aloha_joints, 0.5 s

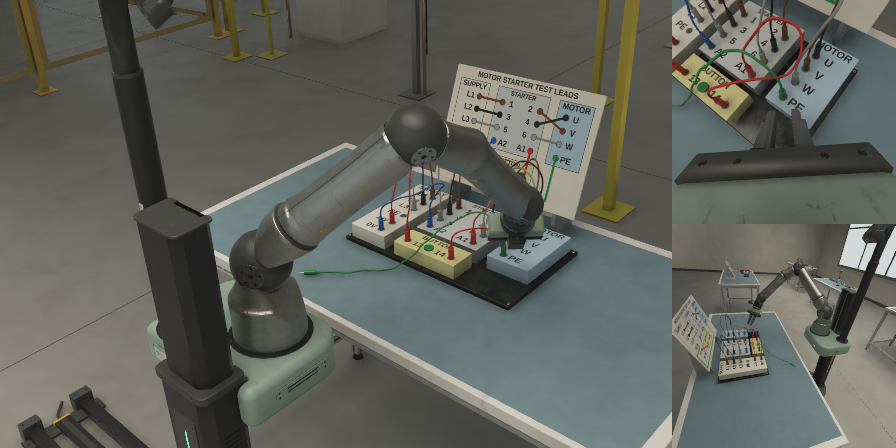R joints 61 44 39 105 28 30 -99, 581 -177 966, 49 43 -76, 66 -75 0, 20. Torso joints 565. Base. Camera -710 -1002 1888, 60 63 -49, 70 -71 -7
[1.068, 0.765, 0.674, 1.828, 0.489, 0.522, -1.720, 0.18, 0.565, 0.000, 0.000, 0.000]

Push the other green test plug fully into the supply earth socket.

[0.868, 0.349, 0.432, 2.004, 0.381, 0.582, -1.217, 0.18, 0.565, 0.000, 0.000, 0.000]
